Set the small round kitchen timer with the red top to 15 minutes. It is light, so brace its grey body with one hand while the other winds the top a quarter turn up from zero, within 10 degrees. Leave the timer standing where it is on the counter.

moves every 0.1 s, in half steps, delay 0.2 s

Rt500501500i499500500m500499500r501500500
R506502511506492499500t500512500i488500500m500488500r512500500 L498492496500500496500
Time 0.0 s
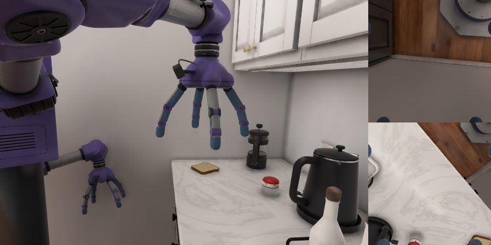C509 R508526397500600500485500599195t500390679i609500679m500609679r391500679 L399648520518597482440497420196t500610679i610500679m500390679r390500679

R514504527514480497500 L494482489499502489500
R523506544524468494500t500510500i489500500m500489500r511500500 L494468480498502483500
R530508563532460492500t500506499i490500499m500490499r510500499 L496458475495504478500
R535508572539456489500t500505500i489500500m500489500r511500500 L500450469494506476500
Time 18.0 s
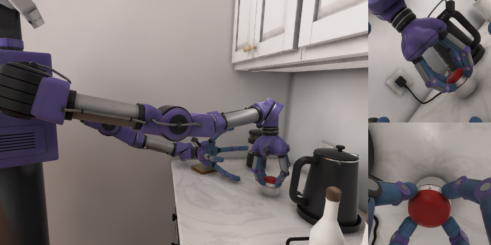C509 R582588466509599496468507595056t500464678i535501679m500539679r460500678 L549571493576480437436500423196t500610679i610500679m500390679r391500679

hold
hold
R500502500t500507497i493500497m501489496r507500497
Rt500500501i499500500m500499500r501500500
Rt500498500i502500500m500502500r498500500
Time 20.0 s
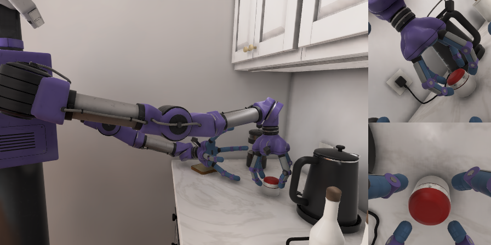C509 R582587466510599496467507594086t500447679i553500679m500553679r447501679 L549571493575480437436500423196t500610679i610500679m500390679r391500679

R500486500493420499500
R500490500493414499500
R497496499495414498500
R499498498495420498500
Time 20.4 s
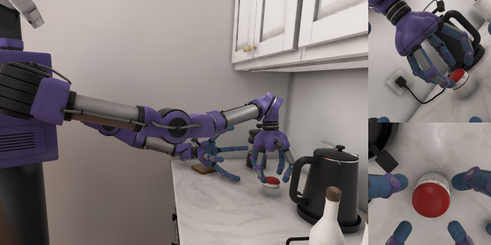C509 R582582466512599498426511566086t500447679i553500679m500553679r447501679 L549571493575480437436500423196t500610679i610500679m500390679r391500679

R500500500495434498500
R500500500496452497500
R500500500499470498500
hold
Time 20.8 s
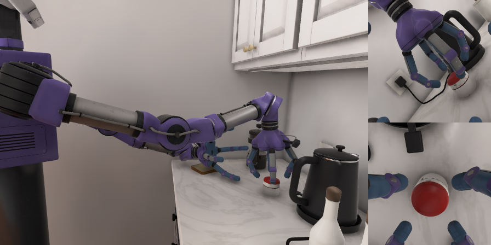C509 R582582466514599500403513518086t500447679i553500679m500553679r447501679 L549571493575480437436500423196t500610679i610500679m500390679r391500679

hold
hold
R497486499502502499500 L499496498502502499500
R495472498504504495500 L499490494504504498500
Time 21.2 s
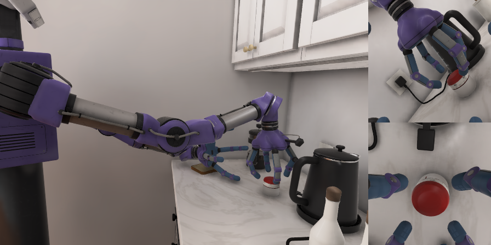C509 R582582466514599502401514509086t500447679i553500679m500553679r447501679 L549571493576480437436500423196t500610679i610500679m500390679r391500679

R491458496506506490500 L497482490507506496500
R486452494510508488500 L495478487511508494500
R480448492513510486500 L494476488512510492500
R477450490513510486500 L495474487510510493500
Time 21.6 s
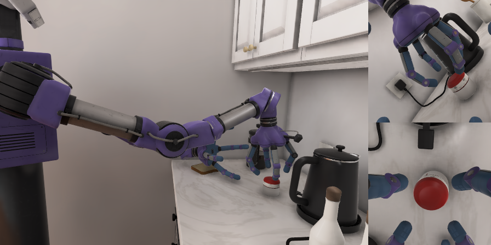C509 R581577466518598504402517512086t500447679i553500679m500553679r447500679 L549569492574481435434503425196t500610679i610500679m500390679r391500679

R469456484512510485500 L494476485511510494500
R461460482512510485500 L493476486511510494500
R460468480511510487500 L494478488510508493500
R466474482511508490500 L496480488508508494500
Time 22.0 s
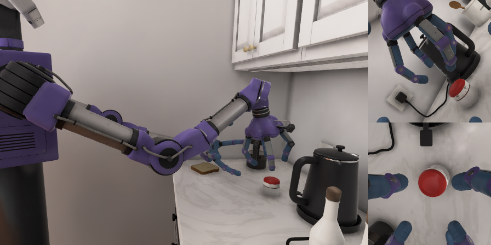C509 R576566464530595511406527521086t500447679i553500679m500553679r447500679 L548564489568483429430512430196t500610679i610500679m500390679r391500679

R474482489508506494500 L496484488507506496500
R483488493507504496500 L496486493505504497500
R491494496 L495496496504504498500
R499498498500500500500
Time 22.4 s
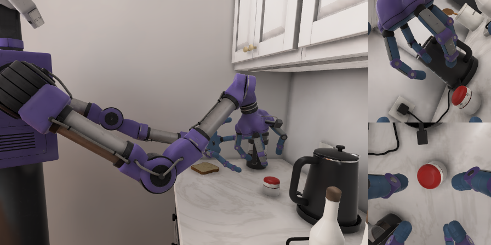C509 R569560460539591517410533529086t500447679i553500679m500553679r447500679 L547560486563485424427519435196t500610679i610500679m500390679r391500679

hold
hold
hold
hold
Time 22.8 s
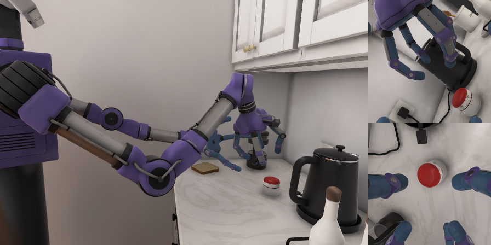C509 R568559460540590517411534530086t500447679i553500679m500553679r447501679 L546559486562486423426521436196t500610679i610500679m500390679r391500679

hold
hold
hold
hold
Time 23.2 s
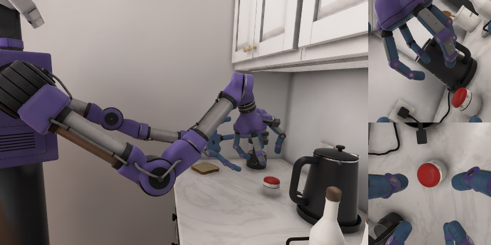C509 R568559460540590517411534530086t500447679i553500679m500553679r447501679 L546559486562486423426521436196t500610679i610500679m500390679r391500679

hold
hold
hold
hold
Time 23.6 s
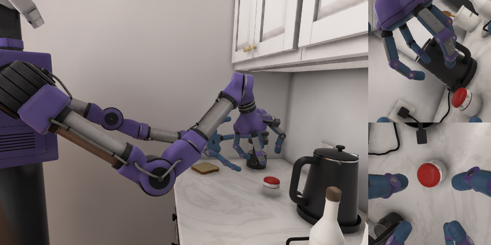C509 R568559460540590517411534530086t500447679i553500679m500553679r447501679 L546559486562486423426521436196t500610679i610500679m500390679r391500679

hold
hold
hold
hold
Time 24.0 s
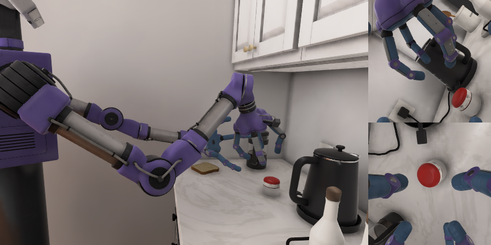C509 R568559460540590517411534530086t500447679i553500679m500553679r447501679 L546559486562486423426521436196t500610679i610500679m500390679r391500679

done
